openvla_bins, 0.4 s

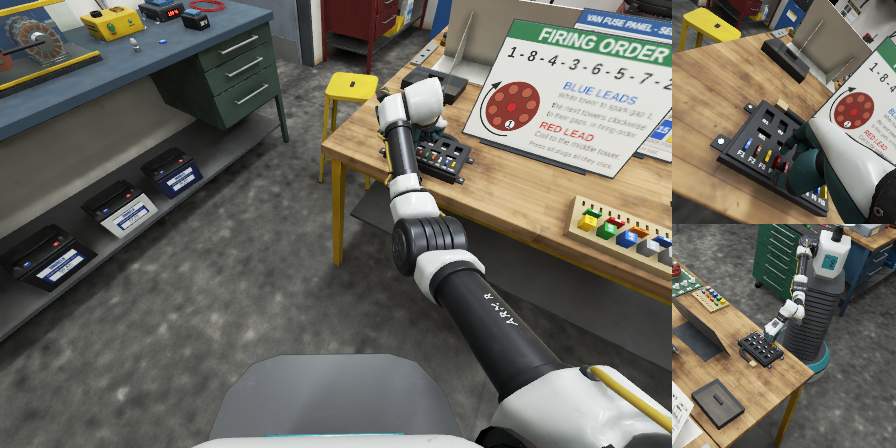R 229 -222 745, 2 56 83, 54 -70 46, 14, tips 15 26 125, 15 67 126, 6 43 73, -10 40 65, -21 40 59. Base. Camera 530, 0 -59 -81

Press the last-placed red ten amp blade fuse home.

128 124 124 130 129 127 36 129 128 128 128 128 128 128 129 129 128 128 128 128 128 128 128 128 128
